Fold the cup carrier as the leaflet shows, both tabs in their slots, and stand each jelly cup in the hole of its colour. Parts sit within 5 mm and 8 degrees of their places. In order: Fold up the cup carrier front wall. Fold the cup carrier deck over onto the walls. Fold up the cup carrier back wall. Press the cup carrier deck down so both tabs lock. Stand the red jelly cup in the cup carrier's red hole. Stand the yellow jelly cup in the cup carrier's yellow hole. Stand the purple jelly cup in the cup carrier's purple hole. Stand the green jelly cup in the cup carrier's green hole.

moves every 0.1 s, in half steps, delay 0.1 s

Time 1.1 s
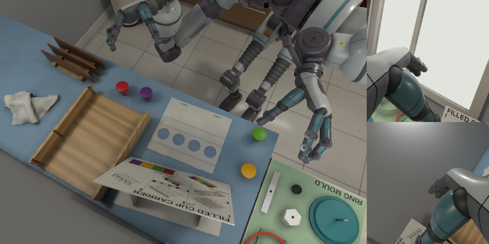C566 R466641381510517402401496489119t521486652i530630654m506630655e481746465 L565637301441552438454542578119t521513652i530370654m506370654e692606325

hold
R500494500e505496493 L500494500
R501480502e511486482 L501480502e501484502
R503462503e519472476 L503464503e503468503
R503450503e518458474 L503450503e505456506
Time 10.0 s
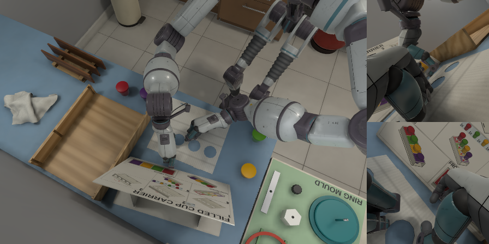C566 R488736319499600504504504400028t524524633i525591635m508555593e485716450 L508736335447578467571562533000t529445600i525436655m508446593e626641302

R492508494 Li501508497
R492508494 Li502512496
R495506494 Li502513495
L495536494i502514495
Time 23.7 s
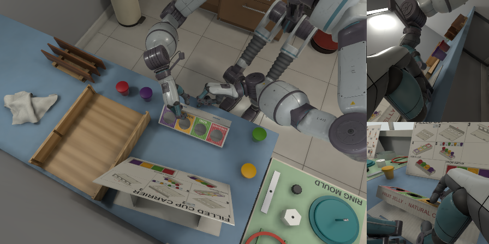C566 R506727362554581477485482403028t524524633i525592635m508554593e489730506 L522736375439570464578560485000t530446600i526440654m508446593e621652303

R498508494
hold
hold
R497506497500500497500
Rt500499502i500502503 Li504524489
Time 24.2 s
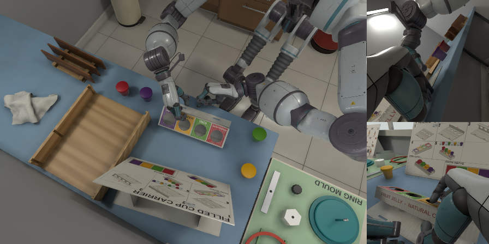C566 R506727361554581477485482403028t524524633i525592635m508554593e489731505 L522736374439570464578561485000t530445600i526439654m508446593e621652303

Rt500493511i498510513
Rt500480518i497524518
Rt501469516i498531513
Rt500472507i500524503
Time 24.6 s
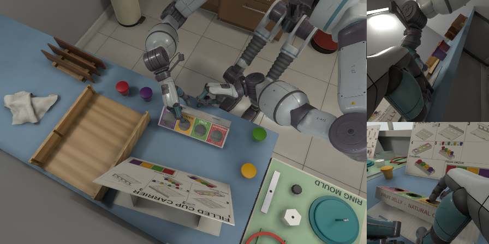C566 R506727361554581477485482403062t525504652i521619654m508554593e489731505 L522736374439571464579560486000t530446600i526440654m508446593e621652303

Rt497484500i500511499
Li504522489
Rt498497499
Li505523489
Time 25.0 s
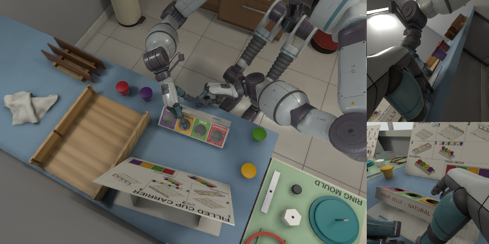C566 R506727361554581477485482403084t522488652i521630653m508554593e489731505 L522736375439571464578560485000t530446600i526440654m508446593e621652303

hold
hold
Rm500501501
hold
hold
Li505524488
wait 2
Li505525488
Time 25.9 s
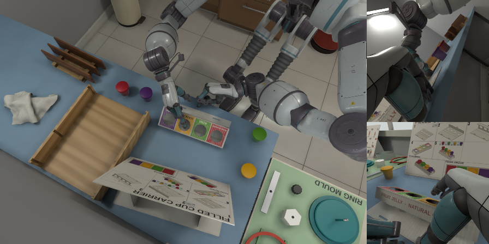C566 R506727361554581477485482403085t522486652i521630653m508555593e489731505 L522736375439570464578560485000t530445600i526440654m508446593e621652303

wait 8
Rm501500500
hold
hold
Rm500499500
hold
hold
Rm499500500
Li505525487
hold
Rm500500501
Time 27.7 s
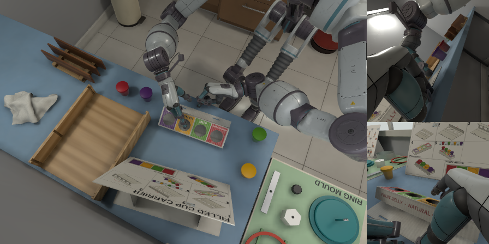C566 R506727361554581477485482403085t522486652i521630653m508554593e489731505 L521736375439570464578560485000t530446600i526440654m508446593e621652303

Li505526487
Li506527487
Rm500501501
Li505526487
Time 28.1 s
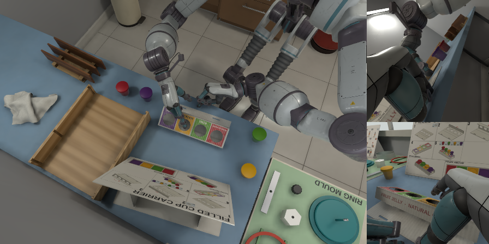C566 R506727361554581477485482403085t522486652i521630653m508554593e489731505 L521736374439570464578560485000t530446600i526441653m508446593e621652303

Li505524488
Li505524488
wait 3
Rm500501500
Rm500500499
hold
hold
Rm500500501
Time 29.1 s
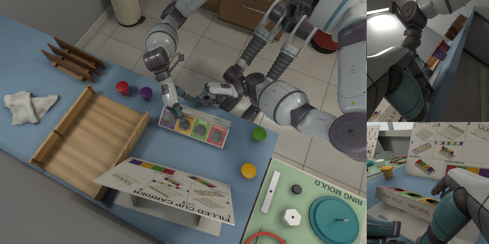C566 R506727361554581477485482403085t522486652i521630653m508555593e489731505 L521736375439570464578560485000t530446600i526441654m508446593e621652303

hold
hold
Li505524488
hold
hold
Rm500499500
hold
hold
hold
hold
Rm500500501
hold
hold
Rm500501500
hold
hold
hold
hold
hold
hold
hold
hold
hold
hold
Rm500500501
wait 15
Li505524489
hold
hold
hold
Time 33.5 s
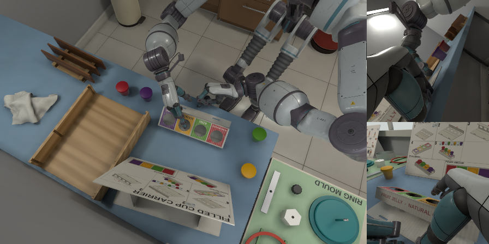C566 R506727361554581477485482403085t522486652i521630653m508554593e489731505 L522736374439571464579560485000t530446600i526441654m508446593e621652303

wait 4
Rm500501500
hold
hold
hold
Li505523488
Rm500499500
hold
Li505525487
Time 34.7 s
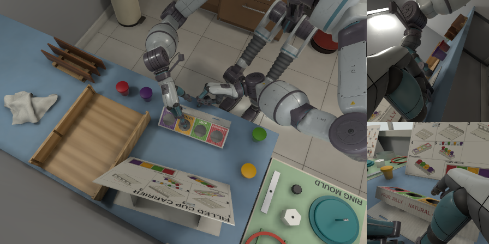C566 R506727361554581477485482403085t522486652i521630653m508555593e489731505 L522736375439570464578560485000t530445600i526440654m508446593e621652303

Rm500500501
hold
R497502497
R498500494510498497500
R499496490523496490500 Li505526487
R497492487531496487500
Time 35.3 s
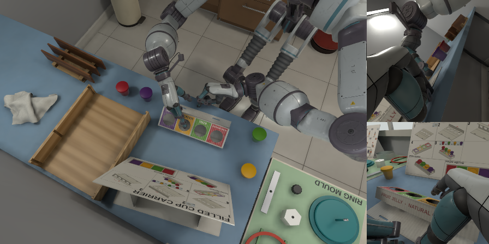C566 R506727361555581480485486402085t522486652i521630653m508554593e487729501 L522736375439570464578561485000t530445600i526440654m508446593e621652303

R495490488534498487500
R494490490534500487500 Li505525488
R494492487534500487500
R492500481525498489500
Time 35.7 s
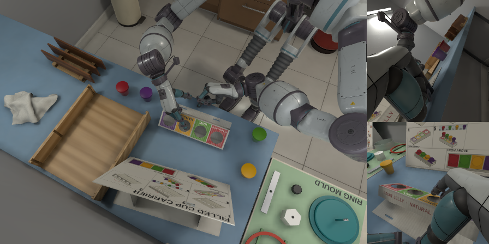C566 R506724360563578499486510402085t522486652i521630653m508554593e481723491 L522736374439570464578560485000t530446600i526440654m508446593e621652303

R489506475513498494500
R489520475503500500500m501500500
R489528478492500507500 Li505524488
R490534479485498510500
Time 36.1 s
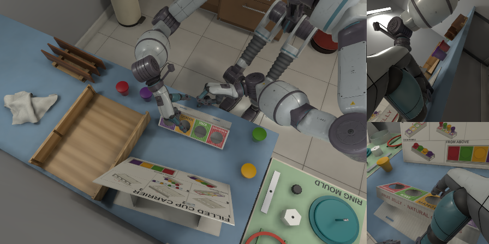C566 R504726356565576506487519403085t522486652i521630653m509554593e481723485 L522736374439571464578560486000t530446600i526441654m508446593e621652303

R492536481480498514500
R492536481482498513500
R493532485485500510500m499500500
R492522488490500506500
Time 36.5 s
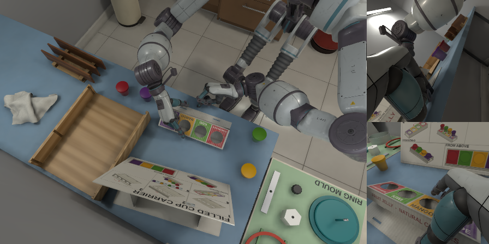C566 R502732352558581498488506401085t522486652i521630653m509554593e484726487 L522736375439570464578560485000t530446600i526440654m508446593e621652303

hold
hold
hold
hold
hold
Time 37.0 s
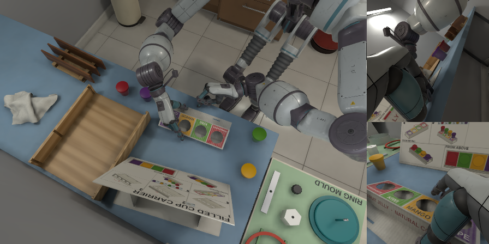C566 R502734351556582495488502401085t522486652i521630653m509554592e484726488 L522736375439570464578561485000t530446600i526440654m508446593e621652303

hold
Rm500500501
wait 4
Rm500500501
hold
hold
Rm499500502
hold
hold
Rm500501501
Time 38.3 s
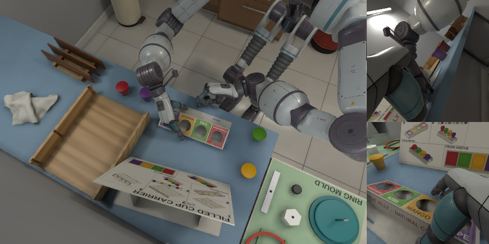C566 R502734352556582495488502401085t522486652i521630653m508554594e484726488 L522736375439570464578561485000t530446600i526440654m508446593e621652303

hold
hold
Rm501500500 Li505524489
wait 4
R499504498
R500502503507502496500
R502500509513504494500
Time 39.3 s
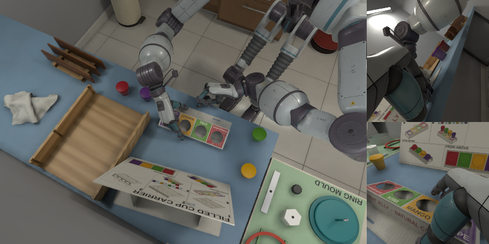C566 R502734352556582495488502401085t522486652i521630653m509554593e484726488 L522736374439571464579560486000t530446600i526441654m508446593e621652303

R505498515513502494500
R506500516510500497500
R506500513507500496500
R503500510507500496500
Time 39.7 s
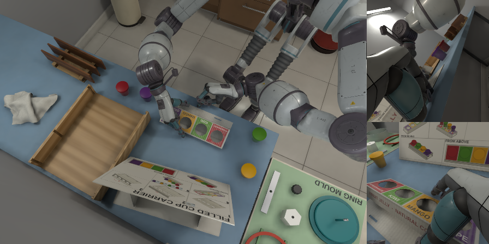C566 R503733355559581501486511401085t522486652i521630653m509554593e483725488 L522736374439571464579560486000t530446600i526441654m508446593e621652303

hold
Rm499500500
R499504498502500499500
hold
hold
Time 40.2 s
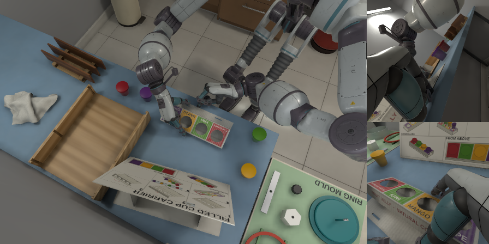C566 R504733356560580503487514402085t522486652i521630653m509555593e482724488 L522736374439570464578560486000t530446600i526441654m508446593e621652303

Li504523489
Rm501500500
hold
hold
Rm500499500
hold
hold
hold
hold
Li504522489
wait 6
Li505523488
Li505524488
Li505525488
hold
